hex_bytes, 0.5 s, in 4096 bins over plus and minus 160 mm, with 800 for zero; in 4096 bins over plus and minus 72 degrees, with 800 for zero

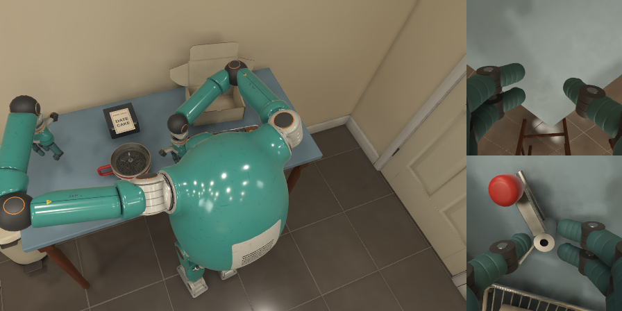R -69 1263 753, 6 99 -10, -56 12 82, 21, tips 0 -20 145, 12 19 147, -12 19 147. L -493 1074 655, -2 100 1, 89 3 -45, 32, tips 0 25 146, 12 -24 147, -12 -24 147. Base. Camera 2129, 9 84 54, 99 -11 0

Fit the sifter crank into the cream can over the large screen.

7FF801846800800800F7280085F8038007977FF8007A9803800800800800800800BFC800800800800800800800800800800800800
